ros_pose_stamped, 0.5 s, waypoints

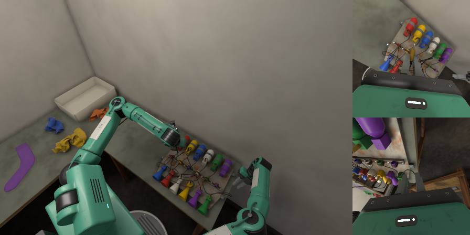R 682 -309 105, -48 21 -85, 15 -94 -31, 22. L 555 62 290, 39 12 -91, 53 -84 12, 10. Base. Camera 154 -285 1145, 48 44 -76, 69 -73 1
right_pose: {position: {x: 0.6816, y: -0.3091, z: 0.1051}, orientation: {x: -0.955, y: -0.112, z: 0.236, w: 0.137}}
right_gripper: {position: 0.0219}
left_pose: {position: {x: 0.5551, y: 0.0621, z: 0.2899}, orientation: {x: 0.935, y: 0.286, z: 0.211, w: 0.002}}
left_gripper: {position: 0.0095}
base: {forward: 0.0000, left: 0.0000, turn_left: 0.000}

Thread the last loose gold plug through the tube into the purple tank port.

right_pose: {position: {x: 0.6900, y: -0.2564, z: 0.0934}, orientation: {x: -0.955, y: -0.107, z: 0.241, w: 0.138}}
right_gripper: {position: 0.0269}
left_pose: {position: {x: 0.5691, y: -0.0761, z: 0.2642}, orientation: {x: 0.970, y: 0.209, z: 0.088, w: 0.086}}
left_gripper: {position: 0.0005}
base: {forward: 0.0001, left: 0.0000, turn_left: 0.000}
